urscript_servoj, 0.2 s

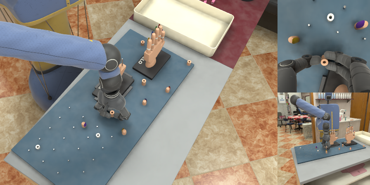R joints 114 25 -125 102 -62 16 -41, 775 -115 23, 0 0 -100, -90 -44 0, 8, tips 0 -18 159, 15 10 161, -15 15 160. Torso joints 612. Camera 1225 -416 1101, -37 36 -85, 63 78 6
servoj([1.9926, 0.4351, -2.1776, 1.7868, -1.0842, 0.2762, -0.7226])
rq_move(242)
set_thumb([0.000, -0.018, 0.159])
set_index([0.015, 0.010, 0.161])
set_middle([-0.015, 0.015, 0.160])
set_torso([0.612])

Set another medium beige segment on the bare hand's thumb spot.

servoj([1.9983, 0.4355, -2.1744, 1.7877, -1.0890, 0.2817, -0.7224])
rq_move(250)
set_thumb([0.000, -0.015, 0.158])
set_index([0.015, 0.010, 0.160])
set_middle([-0.015, 0.012, 0.159])
